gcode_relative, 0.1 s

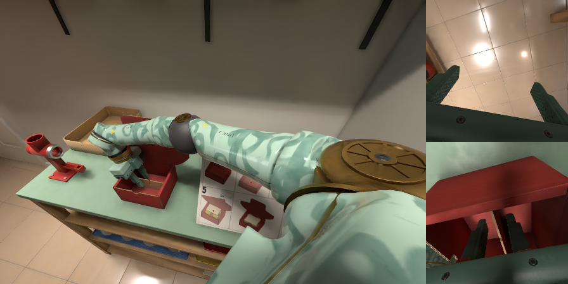R 567 -165 54, -25 -14 -96, 49 -87 0, 30. L 375 537 40, 0 0 -100, 0 100 0, 110. Base. Head -48 42. Camera 122 -62 581, 50 -55 -67, -74 -67 0

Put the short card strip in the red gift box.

T1 G91 G1 X-0.3 Y0.0 Z8.7
